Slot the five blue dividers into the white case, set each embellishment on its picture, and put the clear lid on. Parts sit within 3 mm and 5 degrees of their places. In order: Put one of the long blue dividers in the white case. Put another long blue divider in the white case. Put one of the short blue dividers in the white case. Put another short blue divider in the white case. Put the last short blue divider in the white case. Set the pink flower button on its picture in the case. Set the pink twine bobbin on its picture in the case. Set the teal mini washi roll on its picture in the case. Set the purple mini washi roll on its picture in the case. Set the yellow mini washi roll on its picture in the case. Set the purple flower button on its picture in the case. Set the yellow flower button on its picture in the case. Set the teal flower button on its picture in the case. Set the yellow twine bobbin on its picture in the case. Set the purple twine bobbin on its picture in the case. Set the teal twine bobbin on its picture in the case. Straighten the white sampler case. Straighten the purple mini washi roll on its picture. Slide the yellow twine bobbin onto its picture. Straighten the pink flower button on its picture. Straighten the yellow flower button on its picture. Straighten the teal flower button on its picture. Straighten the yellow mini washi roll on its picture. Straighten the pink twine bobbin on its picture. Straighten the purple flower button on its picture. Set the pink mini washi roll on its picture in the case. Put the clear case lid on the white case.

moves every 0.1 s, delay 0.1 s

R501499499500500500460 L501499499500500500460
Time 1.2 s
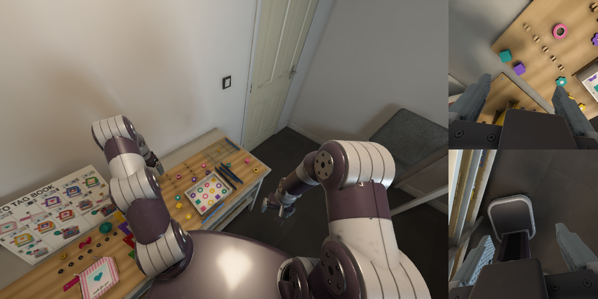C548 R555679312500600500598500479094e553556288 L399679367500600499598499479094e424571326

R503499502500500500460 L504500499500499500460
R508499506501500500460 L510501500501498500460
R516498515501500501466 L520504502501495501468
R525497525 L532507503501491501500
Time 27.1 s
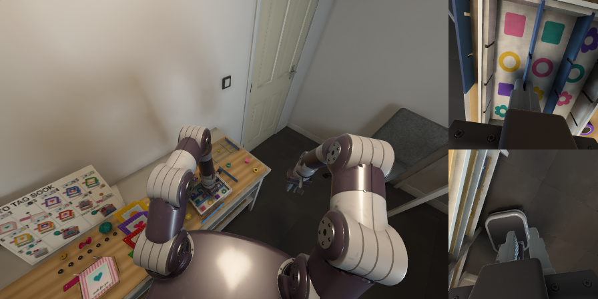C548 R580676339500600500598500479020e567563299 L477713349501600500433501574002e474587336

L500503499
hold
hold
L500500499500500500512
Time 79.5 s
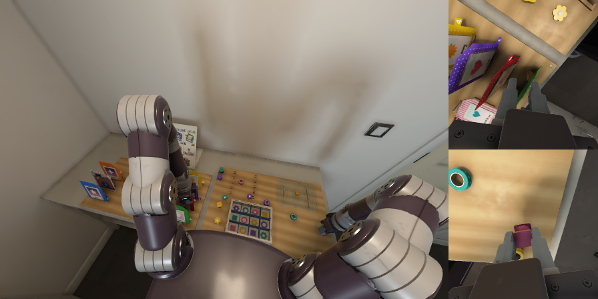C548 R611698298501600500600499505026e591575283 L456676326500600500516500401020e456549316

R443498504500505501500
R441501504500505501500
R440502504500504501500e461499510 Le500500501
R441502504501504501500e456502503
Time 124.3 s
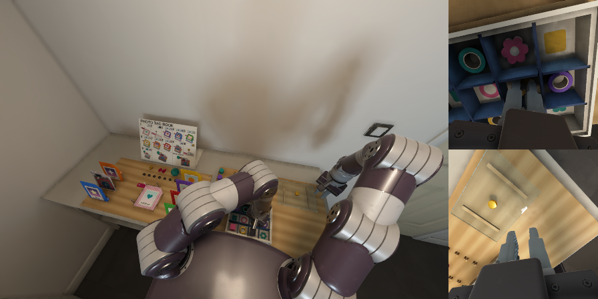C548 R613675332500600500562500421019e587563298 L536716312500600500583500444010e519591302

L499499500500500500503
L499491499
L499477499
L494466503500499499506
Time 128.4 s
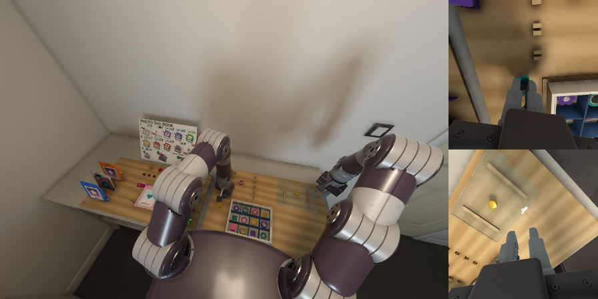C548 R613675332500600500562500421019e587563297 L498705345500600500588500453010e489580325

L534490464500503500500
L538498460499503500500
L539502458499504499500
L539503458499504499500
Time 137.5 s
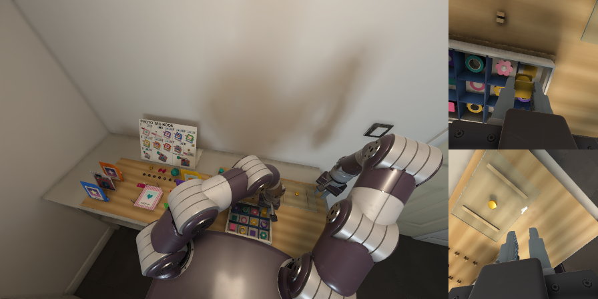C548 R613675332500600500562500421019e587563298 L549702323499600500598501479026e515587302

hold
hold
hold
L499506499
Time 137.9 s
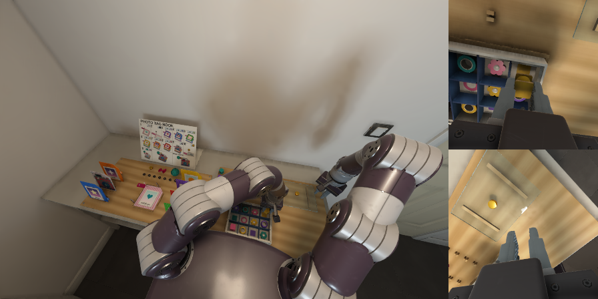C548 R613675332500600500562500421019e587563298 L552702323500600500598500478026e516588302

L499513499500499500500
L499519499
L499520499
L499518499
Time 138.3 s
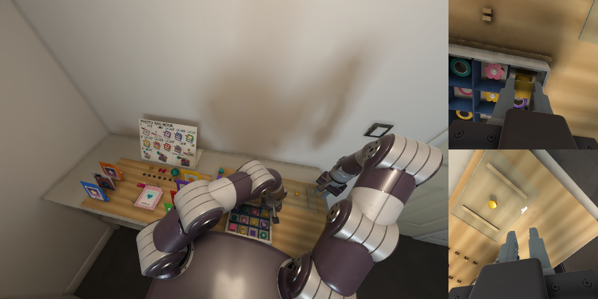C548 R613675332500600500562500421019e587563298 L552708323499600500598501479026e517592303

L499513499
L499508499
L499504499
hold
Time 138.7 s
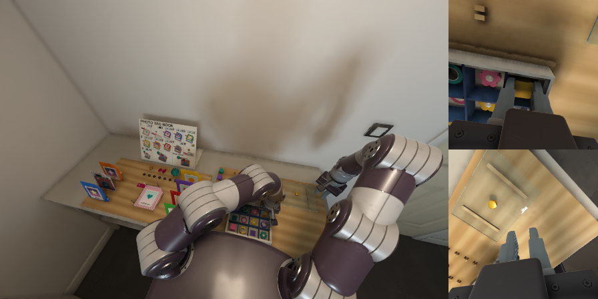C548 R613675332500600500562500421019e587563298 L552714323500600500598500479026e519598303

hold
L499499499500500500510
L499499499500500500503
L499498500
L499489500
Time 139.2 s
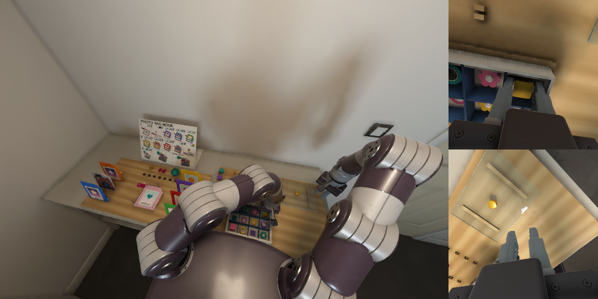C548 R613675332500600500562500421019e587563298 L552714323500600500598500479029e519598303

L498478500500500500510
L491471505500501500500
L483470513500502500500
L471481525500503500500
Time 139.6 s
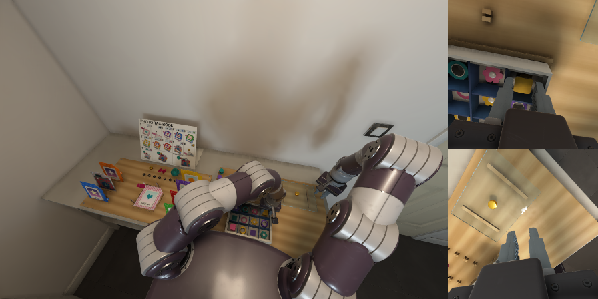C548 R612675332500600500562500421019e586563298 L550705324501600500598499478030e514588304

L458496535500504502500
L455502540501504502500
L457503538501504501500
L459502536501503501500
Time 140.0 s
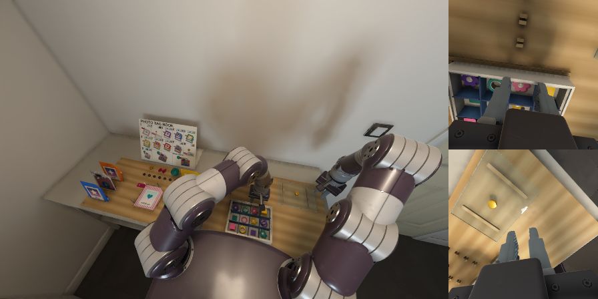C548 R613675332500600500562500421019e587563298 L536702338501600499596499473039e506586313

L459502535501503501500
L457502536501504501500
L457503537501504501500
L458503538501503501500
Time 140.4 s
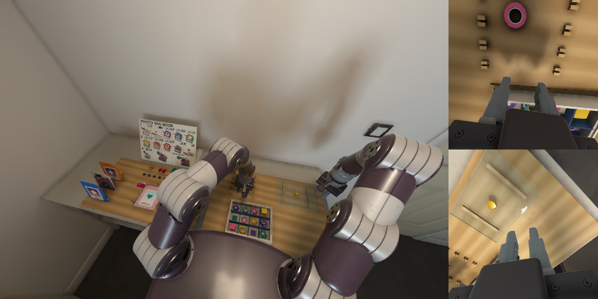C548 R613675332500600500562500421019e587563298 L519703353501600499595499469039e495587324

L458503538501503501500
L458503536501504501500
L459502535501504500500
L461502534501503500500
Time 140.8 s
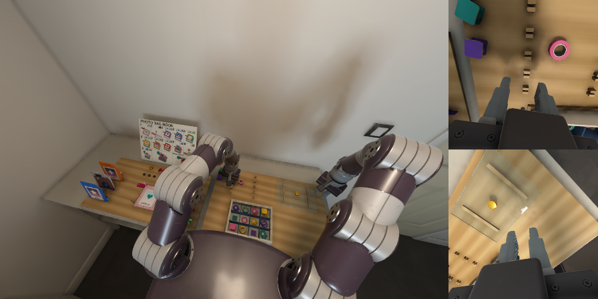C548 R613675332500600500562500421019e587563298 L504705366500600500594500465039e487590330

L465502530500502501500
L475501521500502501500
L484500513
L492500506
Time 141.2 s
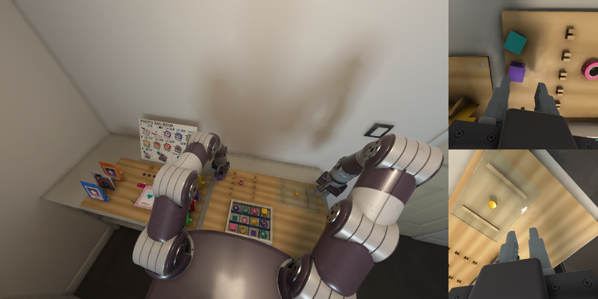C548 R613675332500600500562500421019e587563297 L490706379500600499592499461039e477594336

hold
hold
hold
L500507499
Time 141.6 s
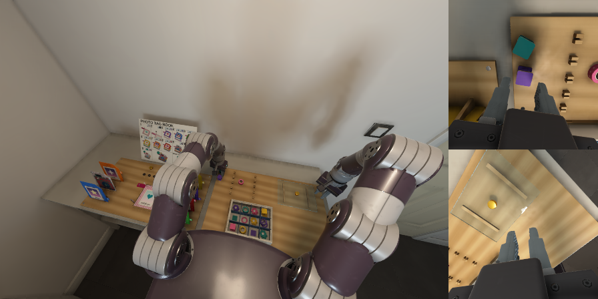C548 R613675332500600500562500421019e587563298 L489706380500600500592500461039e477595337

L500515498
L500520498
L500518499
L500512499
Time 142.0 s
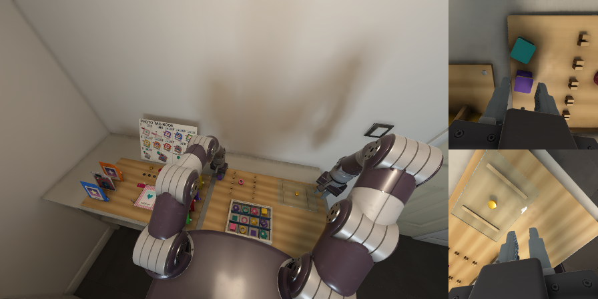C548 R613675332500600500562500421019e587563298 L489713380500600499592500461039e477601338

L499505499501501500500
hold
hold
hold
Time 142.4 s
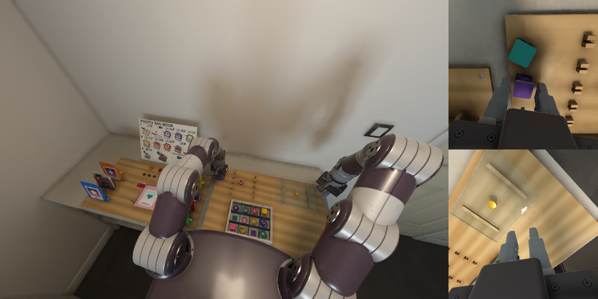C548 R613675332500600500562500421019e587563298 L489715380500600500592500460039e477602338

L500499499500500500461
hold
hold
hold
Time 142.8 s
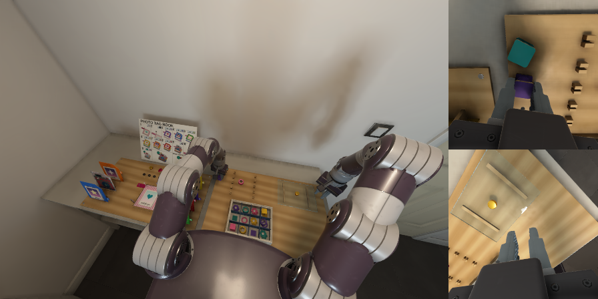C548 R613675332500600500562500421019e587563298 L489715380500600500592500460026e478602338

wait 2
L499493499
L499485499
L499472499
L500463496500499500500
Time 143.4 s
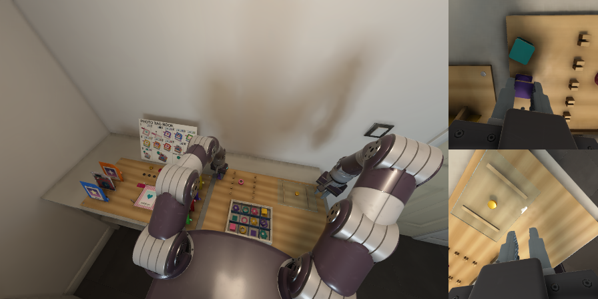C548 R613675332500600500562500421019e587563297 L489709380500600500592500460026e477597337

L508466483500498500500
L517477467499497500500
L523490456499497500500
L525498452499497500500
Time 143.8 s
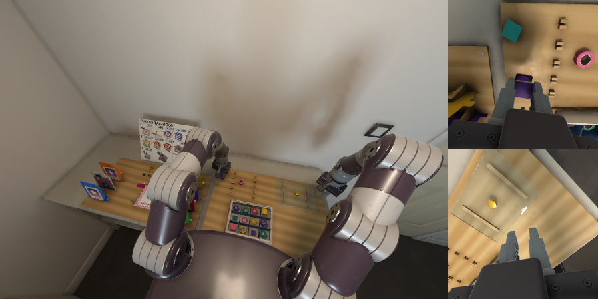C548 R613675332500600500562500421019e587563298 L496699369500600501593501464026e481584330

L526502451499497499500
L526502450499497499500
L525502450499497499500
Re500501501 L526502449499497499500e521496474
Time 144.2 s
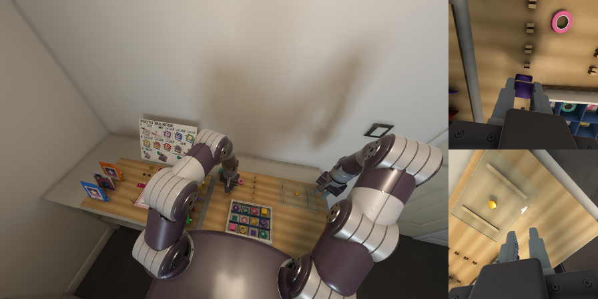C548 R613675332500600500562500421019e587563298 L505699351500600501594500467026e487581323

L526503449499497500500
L526502450499497500500
L526502450499497499500
L526502450499497499500
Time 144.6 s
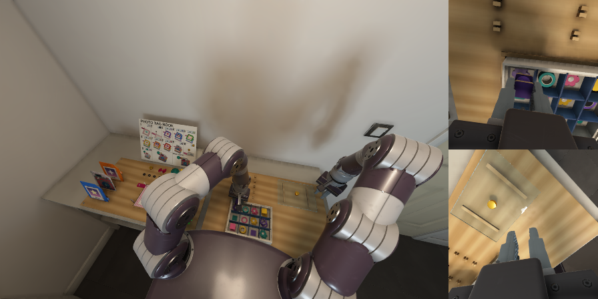C548 R613675332500600500562500421019e587563298 L518700328499600501596501472026e499578309

L526502450499497499500
L525502450499497499500
L524502454499497499500
L521502458499497499500
